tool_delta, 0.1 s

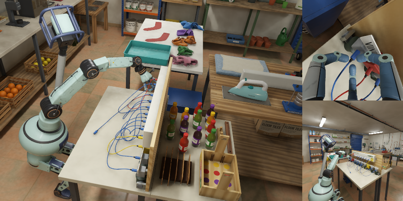R 106 1080 1589, 61 78 -17, 14 -32 -94, 21, tips 0 -18 133, 16 9 133, -16 9 132. Base. Camera 1165, 5 60 80, 100 -8 0

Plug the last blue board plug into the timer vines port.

R505503487500500500499t500500501i500501500m500499500 B500500500
